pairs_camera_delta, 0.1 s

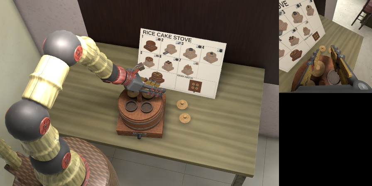R 83 -21 1614, 75 22 62, 32 70 -64, 38. Base. Camera 2368, -8 -53 -85

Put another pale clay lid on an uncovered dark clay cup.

position x=+25 y=+3 z=-5 rotation rx=+0.7 ry=+5.1 rz=+8.0 | base forward=+0 left=+0 turn_left=+0.0
